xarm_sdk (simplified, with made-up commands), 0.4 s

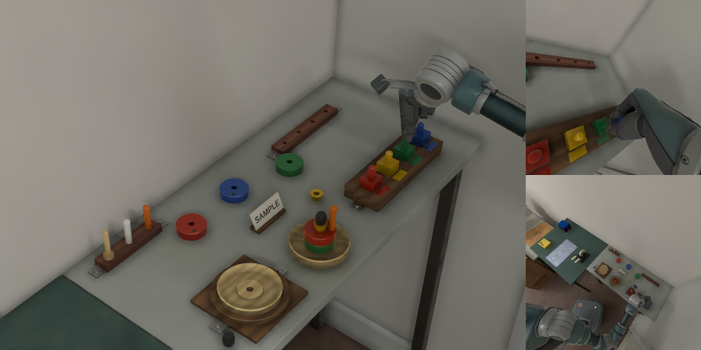R 277 -616 83, 0 0 -100, 26 -96 0, 0, tips 14 38 125, 17 50 125, 7 44 66, -10 42 58, -22 40 53. Base. Camera 310 770 1077, 14 -76 -63, -98 -19 2
arm.set_servo_cartesian([276.7, -615.6, 83.1, -180.0, 0.0, 15.2])
arm.set_gripper_position(0)
arm.move_thumb(13.8, 38.2, 125.4)
arm.move_index(17.1, 49.5, 125.1)
arm.move_middle(6.6, 44.0, 65.9)
arm.move_ring(-9.7, 41.6, 58.4)
arm.move_little(-21.6, 40.5, 52.9)
base.move(0.0, 0.0, 0.0)

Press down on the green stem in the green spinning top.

arm.set_servo_cartesian([274.5, -614.8, 68.9, -179.5, 0.1, 15.2])
arm.move_thumb(15.1, 50.9, 121.6)
arm.move_index(18.2, 40.7, 121.4)
arm.move_middle(6.6, 43.3, 68.5)
arm.move_ring(-9.7, 41.6, 60.4)
arm.move_little(-20.7, 39.6, 55.6)
